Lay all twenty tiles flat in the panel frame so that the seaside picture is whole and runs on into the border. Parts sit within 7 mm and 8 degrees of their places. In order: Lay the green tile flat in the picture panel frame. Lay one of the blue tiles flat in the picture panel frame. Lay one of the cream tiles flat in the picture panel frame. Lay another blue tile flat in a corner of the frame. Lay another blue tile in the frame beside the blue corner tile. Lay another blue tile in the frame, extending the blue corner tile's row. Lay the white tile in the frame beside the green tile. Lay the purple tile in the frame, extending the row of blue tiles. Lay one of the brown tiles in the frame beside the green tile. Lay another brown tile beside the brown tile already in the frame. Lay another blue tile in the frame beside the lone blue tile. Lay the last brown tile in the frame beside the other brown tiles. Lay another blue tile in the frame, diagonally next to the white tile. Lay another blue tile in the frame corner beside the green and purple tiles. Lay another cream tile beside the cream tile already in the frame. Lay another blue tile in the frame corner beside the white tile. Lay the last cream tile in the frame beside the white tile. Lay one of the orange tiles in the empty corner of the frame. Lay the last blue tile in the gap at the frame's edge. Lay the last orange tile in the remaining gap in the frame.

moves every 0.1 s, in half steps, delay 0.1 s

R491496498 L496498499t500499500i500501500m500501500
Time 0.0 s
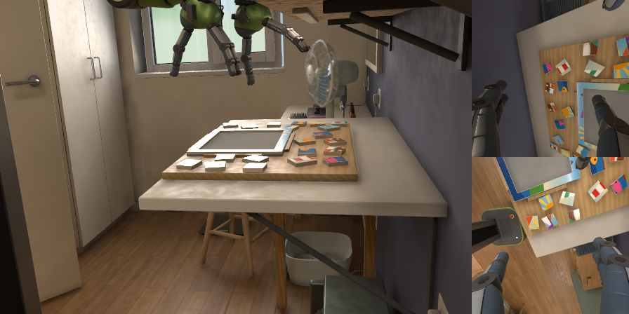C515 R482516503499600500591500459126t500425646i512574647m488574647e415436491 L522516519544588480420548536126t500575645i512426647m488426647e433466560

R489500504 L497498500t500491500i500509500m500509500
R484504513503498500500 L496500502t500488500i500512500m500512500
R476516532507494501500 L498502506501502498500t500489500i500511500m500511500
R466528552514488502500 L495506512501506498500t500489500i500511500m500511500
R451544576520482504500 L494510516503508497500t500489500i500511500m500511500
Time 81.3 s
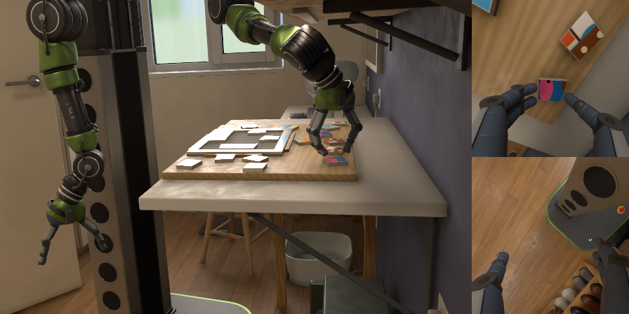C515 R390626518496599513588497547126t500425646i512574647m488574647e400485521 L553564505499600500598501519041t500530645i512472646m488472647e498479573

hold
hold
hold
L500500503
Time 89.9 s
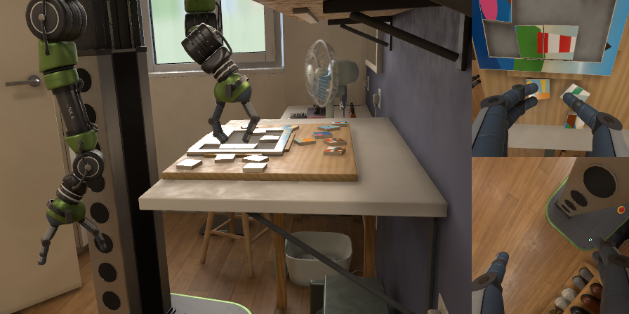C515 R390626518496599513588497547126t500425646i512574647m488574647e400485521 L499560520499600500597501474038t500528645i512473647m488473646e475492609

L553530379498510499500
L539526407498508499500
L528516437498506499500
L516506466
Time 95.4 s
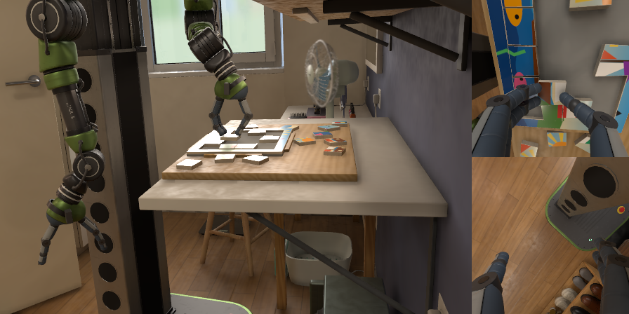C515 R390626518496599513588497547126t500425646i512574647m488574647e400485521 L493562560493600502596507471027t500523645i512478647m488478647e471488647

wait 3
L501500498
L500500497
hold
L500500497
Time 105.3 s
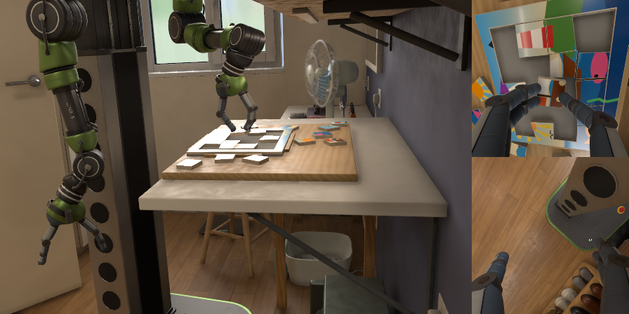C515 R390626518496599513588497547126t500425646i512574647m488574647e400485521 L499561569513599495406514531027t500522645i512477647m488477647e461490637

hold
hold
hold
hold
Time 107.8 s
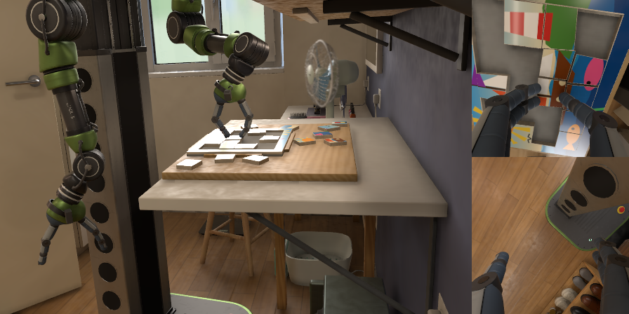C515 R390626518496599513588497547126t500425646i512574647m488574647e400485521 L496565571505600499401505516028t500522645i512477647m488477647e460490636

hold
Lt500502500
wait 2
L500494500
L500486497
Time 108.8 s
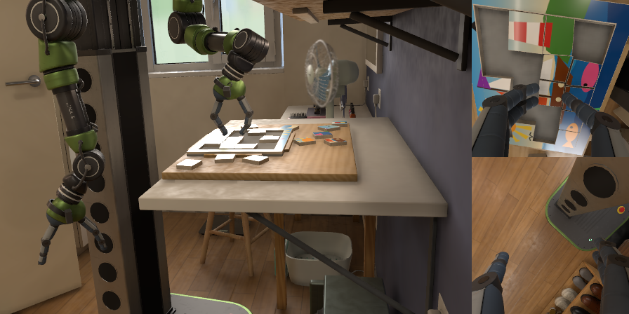C515 R390626518496599512588497547126t500425646i512574647m488574647e400485521 L495563568505600499401505516035t500526646i512475647m488475647e461490635

L486482362500502503500
L483494338500498506500
L483510335500494506500
L483520347500492506500
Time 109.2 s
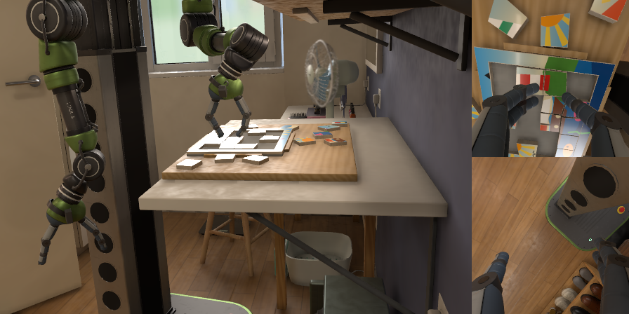C515 R390626518496599513588497547126t500425646i512574647m488574647e400485521 L493561542503600500401503517035t500526646i512475647m488475647e474493617

L486524383
L491522418499494504500
L494514458
hold
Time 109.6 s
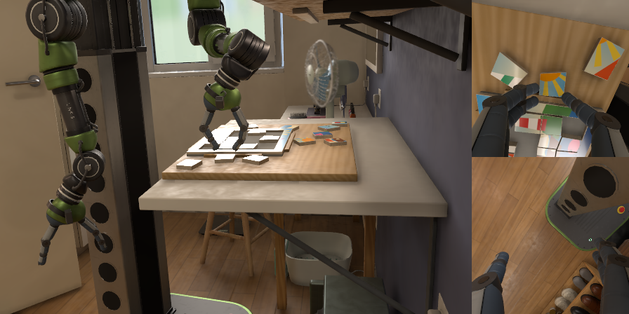C515 R390626518496599513588497547126t500425646i512574647m488574647e400485521 L490564525501600501401501513035t500526646i512475647m488475647e480491602

L500502497
hold
hold
hold
hold
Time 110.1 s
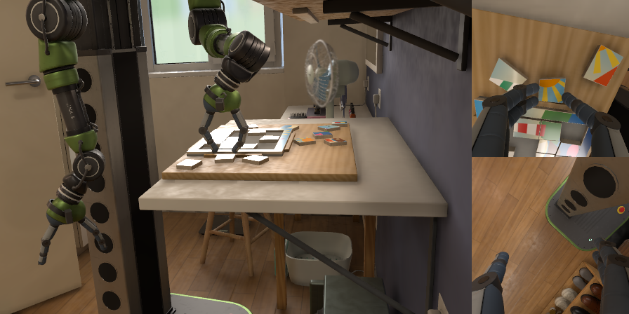C515 R390626518496599513588497547126t500425646i512574647m488574647e400485521 L490565525500600500401500513035t500526646i512475647m488475647e480491602

L499506502498500499500
L499514504
L499518504
L500518503
hold
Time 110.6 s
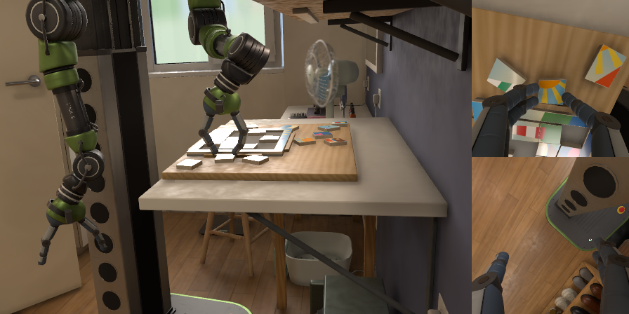C515 R390626518496599513588497547126t500425646i512574647m488574647e400485521 L490566525501600500401501513035t500526646i512475647m488475647e480491602

hold
hold
hold
Lt500495500i500505500m500505500
hold
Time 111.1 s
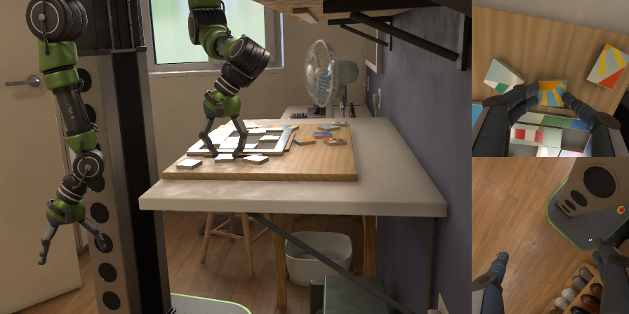C515 R390626518496599513588497547126t500425646i512574647m488574647e400485521 L490568525501600500401501513033t500526646i512475647m488475647e480491602

Lt500499500i500501500m500501500
Lt500491497i500507498m500507498
Lt500484494i500513496m500513496
Lt500482494i500514496m500514496
L499494502t500483494i500513496
L499480502t500484494m500513496
L502466504500504497500t500485495i500512496m500512496
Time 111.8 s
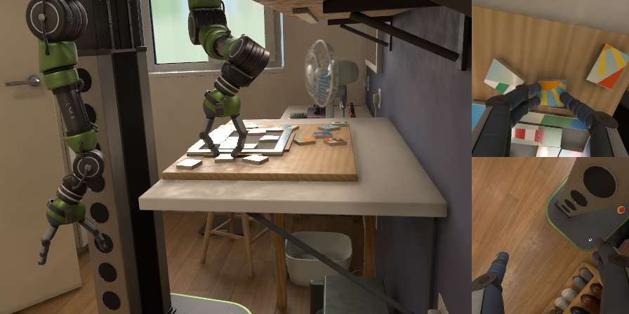C515 R390626518496599513588497547126t500425646i512574647m488574647e400485521 L490567525501600500401501513028t500523645i512478647m488478647e480491602

L503458508500512494500
L509458518498528487500t500486495i500511496
L512460529494550476500
L520462541488570468500
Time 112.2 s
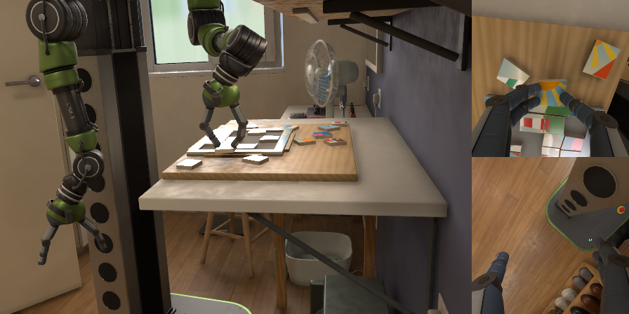C515 R390626518496599513588497547126t500425646i512574647m488574647e400485521 L491561526505600498403506522028t500523645i512478647m488478647e479492604

L526462553480588459500
L529466562476598461500
L534474568475606468500
L538484569480610480500
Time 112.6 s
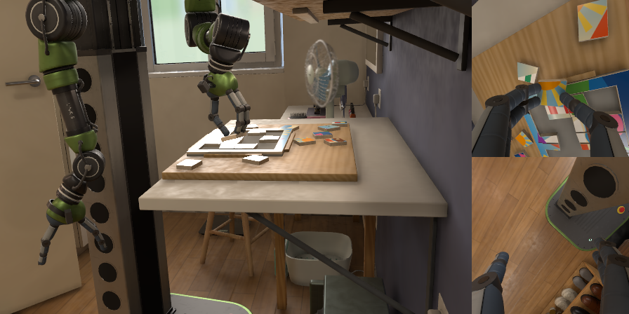C515 R390626518496599513588497547126t500425646i512574647m488574647e400485521 L497554535522595476434532568028t500523645i512478647m488478647e474493620

L541494569488614490500
L544498566498616496500
L542502565507616498500
L542504565514616499500
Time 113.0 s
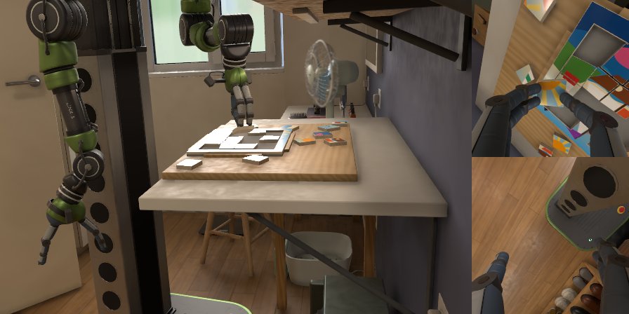C515 R390626518496599512588497547126t500425646i512574647m488574647e400485521 L503553545507592462482538591028t500523645i512478647m488478647e470492629

L542504565518614497500
L542504565522614493500
L542506565523614488500
L542510565525614480500
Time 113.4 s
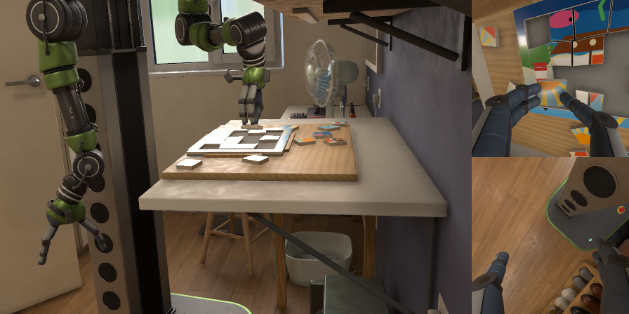C515 R390626518496599513588497547126t500425646i512574647m488574647e400485521 L510554557486596476550527582028t500523645i512478647m488478647e467491631

L539512565526614472500
L539518565522612468500
L538524566516612469500
L538528566509608477500
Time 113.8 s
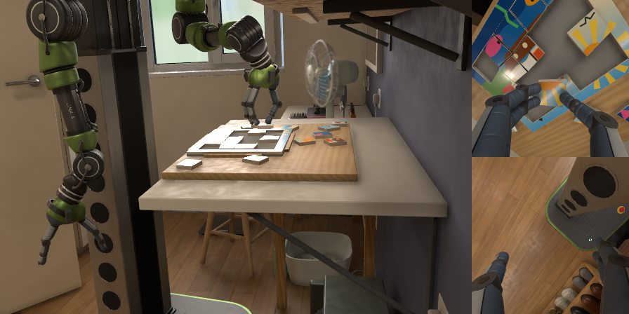C515 R390626518496599513588497547126t500425646i512574647m488574647e400485521 L517557569493600496593508536028t500523645i512478647m488478647e462489638

L536530562503602487500
L532526551500586494500
L526518538498564496500
L517510523498540496500
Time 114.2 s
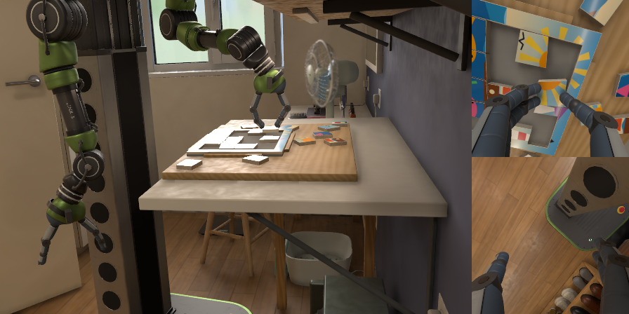C515 R390626518496599512588497547126t500425646i512574647m488574647e400485521 L522561577497600501599503489028t500523645i512478647m488478647e454487643

hold
hold
hold
hold
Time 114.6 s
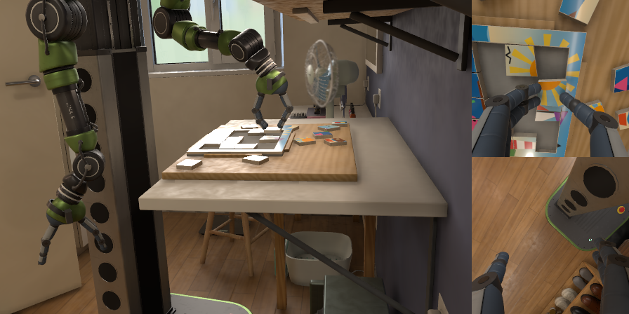C515 R390626518496599513588497547126t500425646i512574647m488574647e400485521 L524562579499600500597501477028t500523645i512478647m488478647e449485643

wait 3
L499502502499502502500
L499504502
L499510502
L499516502
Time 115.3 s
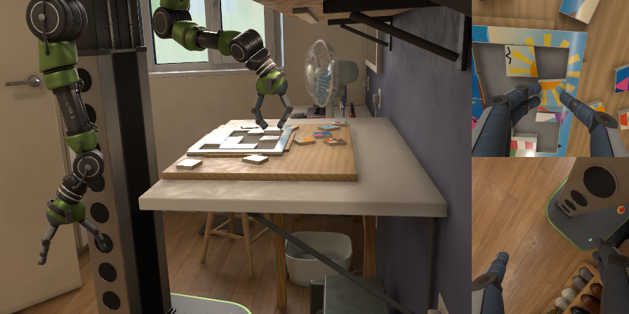C515 R390626518496599513588497547126t500425646i512574647m488574647e400485521 L524562580498600500597502476028t500523645i512478647m488478647e449485643

L501520498
L503518497
L501512496
hold
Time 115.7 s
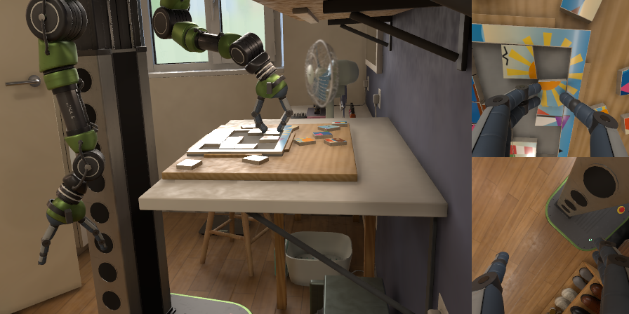C515 R390626518496599512588497547126t500425646i512574647m488574647e400485521 L523565580498600500597502476028t500523645i512478647m488478647e449486642

L501502498
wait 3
Lt500488496i500510497m500510497
Lt500494498i500505498m500505498
Lt500501500i500499500m500499500
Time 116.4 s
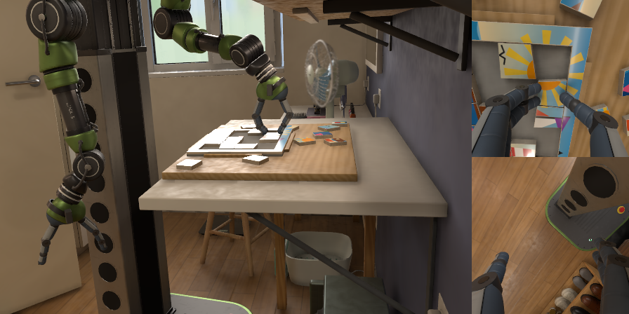C515 R390626518496599513588497547126t500425646i512574647m488574647e400485521 L524566579498600500597502476028t500523645i512478647m488478647e450486642

Lt500504500i500497500m500497500
Li500496500
Li500497500
Li500499500
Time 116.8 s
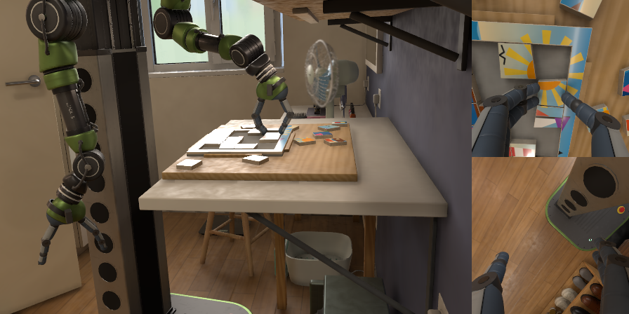C515 R390626518496599513588497547126t500425646i512574647m488574647e400485521 L524566579498600500597502476034t500526645i512475647m488475647e450486642

hold
L500496500
L500488500
L507482495500498500500
L518480489500494500500
L543478474500486500500
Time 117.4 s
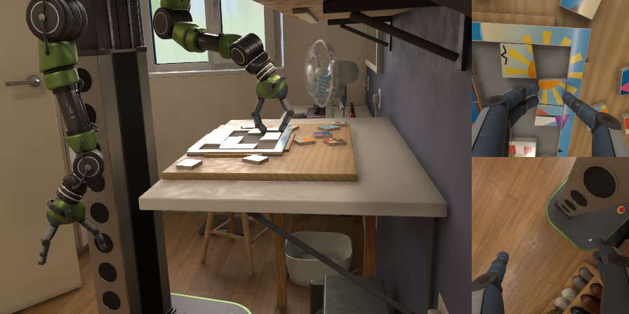C515 R390626518496599513588497547126t500425646i512574647m488574647e400485521 L524565579498600500597502476035t500527645i512474647m488475647e449486642

L574474456500476500500
L607476436501466498500
L634484420501458498500
L645502413501454498500
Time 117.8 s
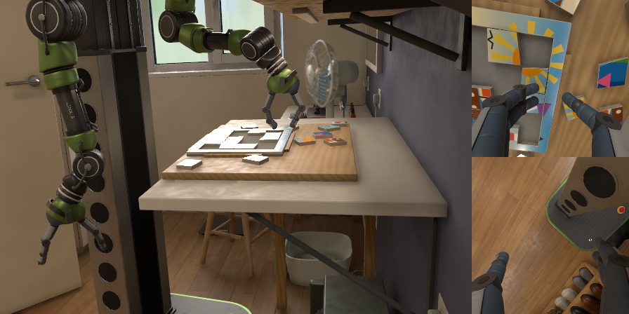C515 R390626518496599512588497547126t500425646i512574647m488574647e400485521 L534561573499600500599501488035t500527645i512474647m488475647e457489634

L644520415500456500500
L621528429500462500500
L589522447500472500500
L554512467501482498500
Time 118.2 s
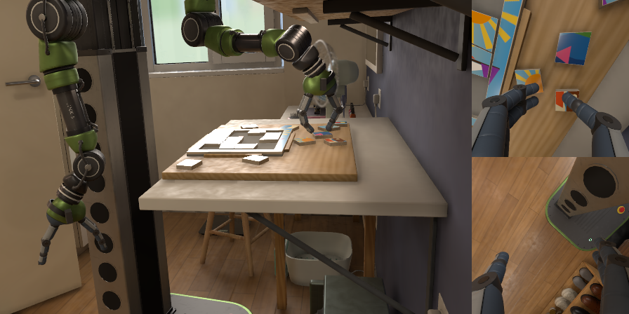C515 R390626518496599513588497547126t500425646i512574647m488574647e400485521 L557563559498600500599502513035t500527645i512474647m488475647e477493614

L526504485
hold
hold
hold
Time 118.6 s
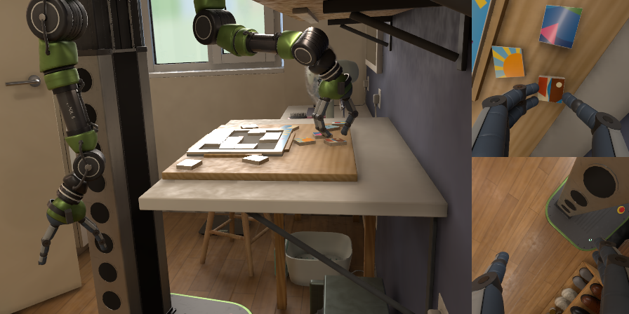C515 R390626518496599513588497547126t500425646i512574647m488574647e400485521 L564565555499600500598501521035t500527645i512474647m488475647e485492608

hold
hold
hold
L499508502
L499514502498500499500
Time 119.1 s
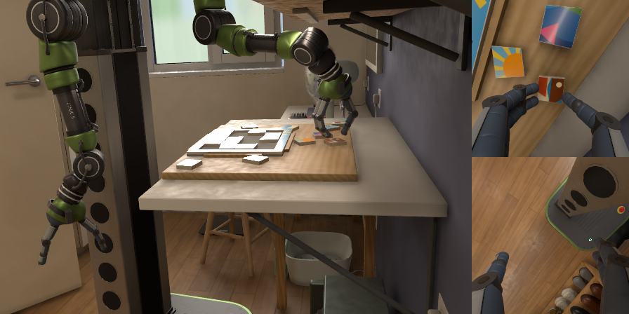C515 R390626518496599513588497547126t500425646i512574647m488574647e400485521 L564565555499600500598501520035t500527645i512474647m488475647e485492608

L499518502
L499516502
L499512502
hold
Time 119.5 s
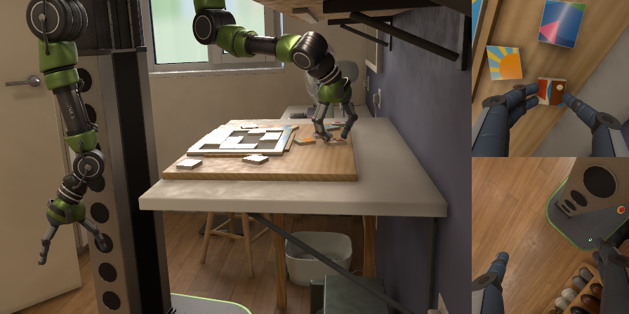C515 R390626518496599513588497547126t500425646i512574647m488574647e400485521 L564567555500600500598501520035t500527645i512474647m488475647e485492608

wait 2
Lt500496500i500505500m500505500
hold
Lt500496500i500505500
Lt500496499i500504499m500504499
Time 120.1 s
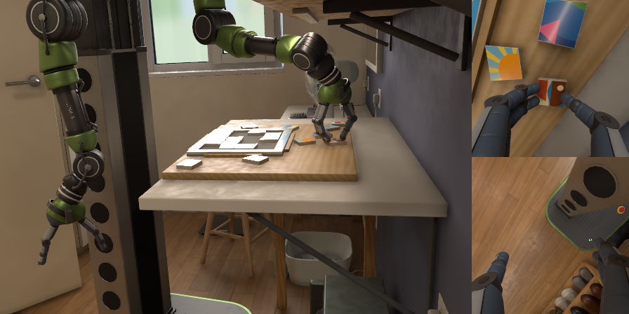C515 R390626518496599513588497547126t500425646i512574647m488574647e400485521 L564568555500600499598501520030t500524645i512477647m488477647e485492608

L502502501t500489496i500510497m500510497
Lt500482493i500515495m500515495
L502494501t500484494i500513495m500514495
L502480501i500513496m500513496
L497470503500496500500t500485495i500512496
L490470505500490500500
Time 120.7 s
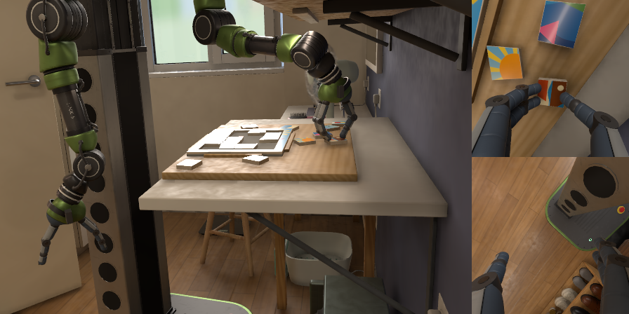C515 R390626518496599513588497547126t500425646i512574647m488574647e400485521 L564566555499600500598501520028t500523645i512478647m488478647e485492608

L478476510500472500500t500486495m500512496
L462484517500452503500
L442490524499430504500
L430492530499412504500i500511496
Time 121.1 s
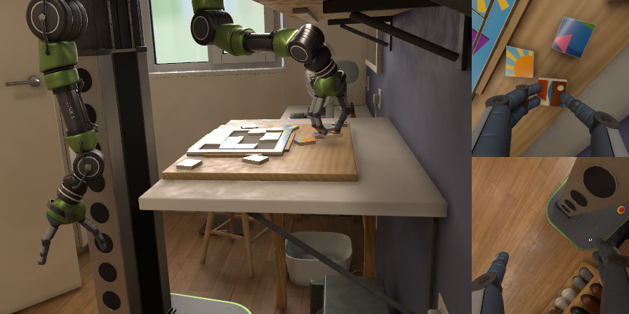C515 R390626518496599513588497547126t500425646i512574647m488574647e400485521 L560563557499600499593502537028t500523645i512478647m488478647e483492609

L422494536496400505500
L418494538494394508500
L417494539487394510500
L417492539480394512500
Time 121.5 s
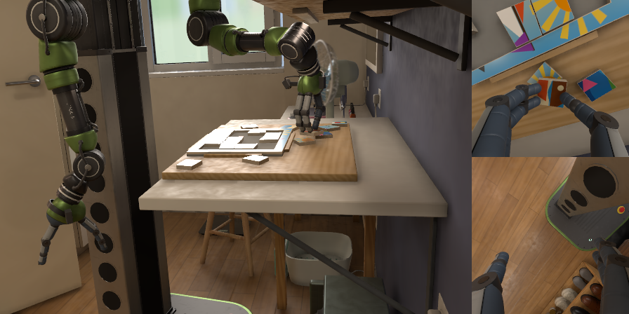C515 R390626518496599513588497547126t500425646i512574647m488574647e400485521 L547561562498600494558506581028t500523645i512478647m488478647e479492612

L415492541475394510500
L411492543472392508500
L410494541473392504500
L408496540479394500500
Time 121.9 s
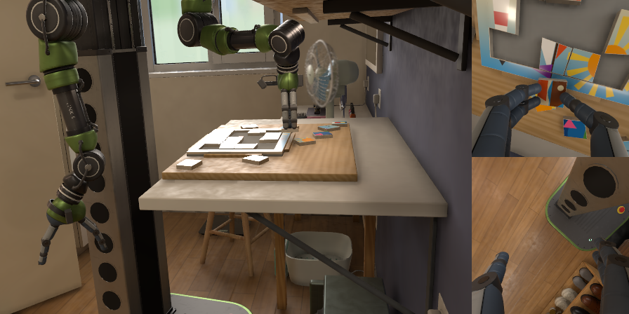C515 R390626518496599513588497547126t500425646i512574647m488574647e400485521 L533560568501598479501521598028t500523645i512478647m488478647e471493620

L408496540486394498500
L408496540491394498500
L408498540497394500500
L408500540503394505500
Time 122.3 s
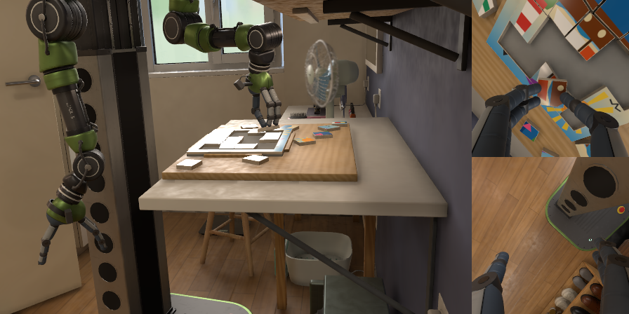C515 R390626518496599513588497547126t500425646i512574647m488574647e400485521 L516560576519596477440530574028t500523645i512478647m488478647e456489635

L411504537510398513500
L418506535512406523500
L431508528512424526500
L451508521509444523500
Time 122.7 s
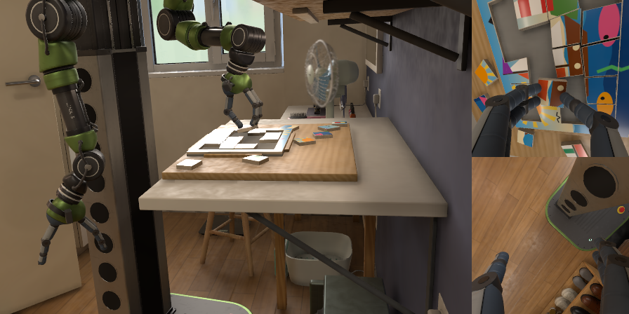C515 R390626518496599512588497547126t500425646i512574647m488574647e400485521 L503560581519598492410521537028t500523645i512478647m488478647e452487642

L470508514504466517500
L485504508
L495502503
hold
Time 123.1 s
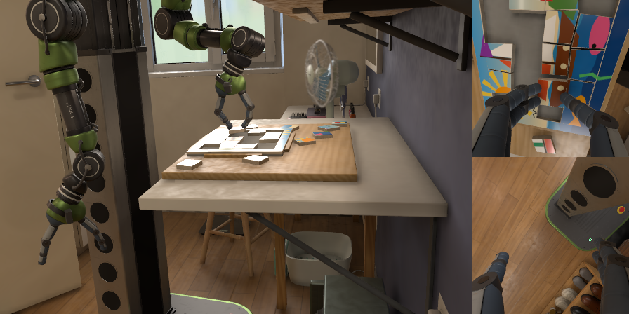C515 R390626518496599513588497547126t500425646i512574647m488574647e400485521 L498561584511599498403512519028t500523645i512478647m488478647e450486642

hold
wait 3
L503500497502498501500
L504502495
L503508497
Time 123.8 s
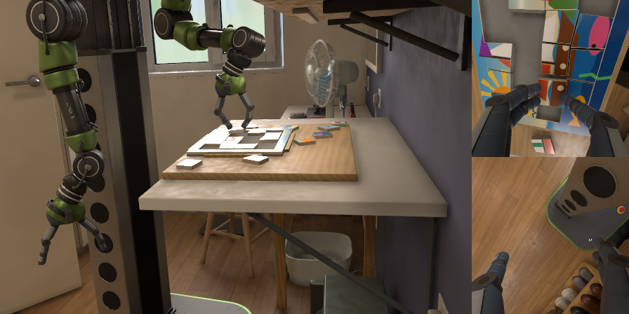C515 R390626518496599512588497547126t500425646i512574647m488574647e400485521 L498561583511599498402511518028t500523645i512478647m488478647e450486641

L501516498
L498518499
L497516497501498498500
L497510497
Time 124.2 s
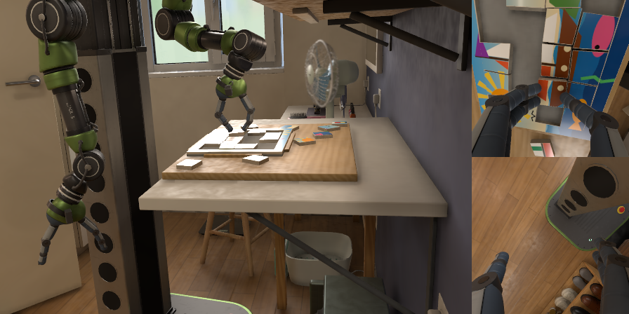C515 R390626518496599513588497547126t500425646i512574647m488574647e400485521 L498564583511599498402511518028t500523645i512478647m488478647e451487641

hold
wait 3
Lt500490497i500508497m500508497
Lt500498499i500501499m500502499
Lt500503501i500497500m500497500
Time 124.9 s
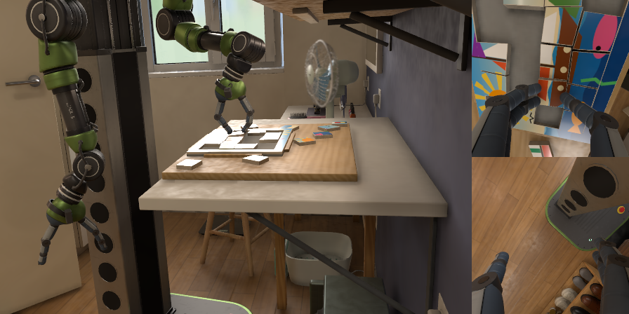C515 R390626518496599513588497547126t500425646i512574647m488574647e400485521 L498565583511599499402511517029t500523645i512478647m488478647e452487641

Lt500504500i500496500m500496500
hold
Lt500502500m500498500
L500494500499500502500
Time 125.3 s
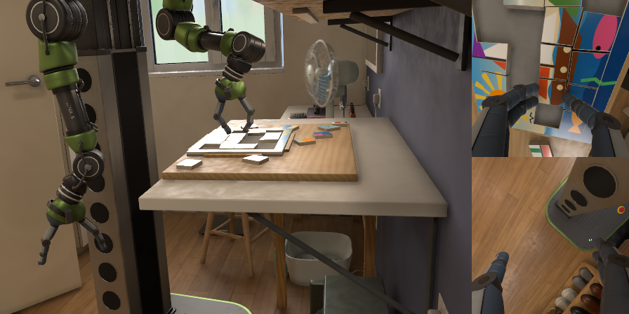C515 R390626518496599513588497547126t500425646i512574647m488574647e400485521 L498565583511599499402511517036t500527645i512474646m488474647e452487641

L502488501
L510486503498502499500
L525490508498502493500
L552492516497506485500
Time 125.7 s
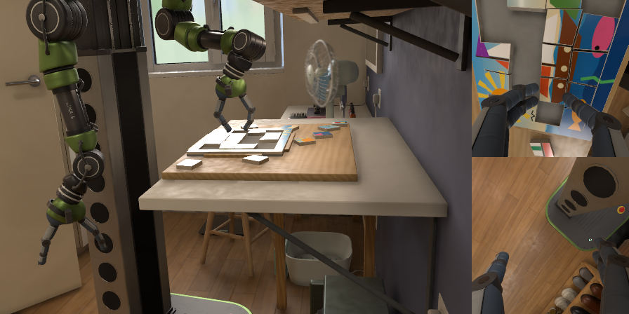C515 R390626518496599513588497547126t500425646i512574647m488574647e400485521 L498563583511599498402512518036t500527645i512474646m488474647e451486641

L581494525495508478500
L611496534494518476500
L632496539495528478500
L645498542498540487500
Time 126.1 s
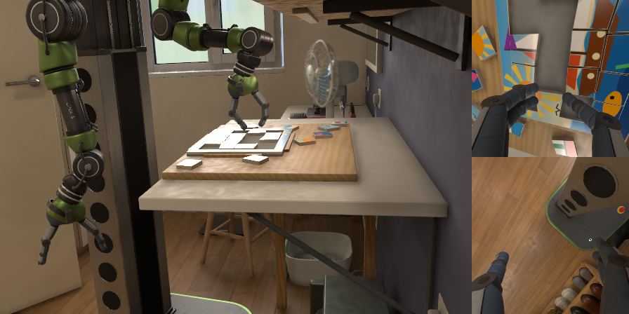C515 R390626518496599512588497547126t500425646i512574647m488574647e400485521 L512562587522597493405523523036t500527645i512474646m488474647e448487637

L651498545500548494500
L651500545503556500500
L651502545505562504500
L650504543511566509500
